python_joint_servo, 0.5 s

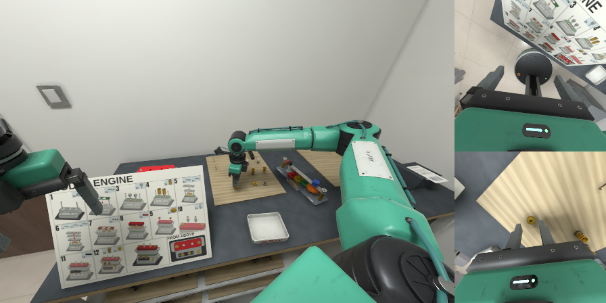R joints 100 63 -108 109 91 -79 1, 542 -354 58, 0 1 -100, 69 -73 0, 37. L joints 117 39 -83 120 -60 99 -95, 411 123 317, 0 0 -100, 0 -100 0, 110. Torso joints 547. Base. Head -32 33. Camera 130 -48 558, 71 -44 -55, -53 -85 0
right.servo_j([1.746, 1.102, -1.893, 1.901, 1.594, -1.379, 0.025])
right.gripper.move(0.037)
left.servo_j([2.042, 0.673, -1.447, 2.091, -1.039, 1.735, -1.656])
left.gripper.move(0.110)
torso.move(0.547)
base.move(0.000, 0.000, 0.000)
head.move(-0.560, 0.576)

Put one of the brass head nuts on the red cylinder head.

right.servo_j([1.717, 1.094, -1.901, 1.890, 1.573, -1.359, 0.027])
